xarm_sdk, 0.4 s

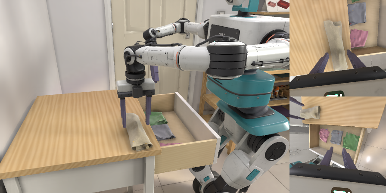R 345 -259 880, 0 53 -85, 0 -85 -53, 39. L 517 96 849, 0 0 -100, -100 -1 0, 78. Base. Camera 636 778 1270, -20 -89 -41, -98 22 0
right.set_servo_cartesian([344.8, -258.8, 880.0, -147.9, 0.2, 0.0])
right.set_gripper_position(258)
left.set_servo_cartesian([516.8, 95.9, 849.1, -179.9, -0.1, -89.6])
left.set_gripper_position(515)
base.move(0.0, 0.0, 0.0)

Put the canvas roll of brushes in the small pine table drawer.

right.set_servo_cartesian([344.9, -258.9, 879.9, -147.9, 0.2, 0.0])
left.set_servo_cartesian([516.8, 95.9, 826.5, -179.9, -0.2, -89.6])
base.move(0.1, 0.0, 0.0)
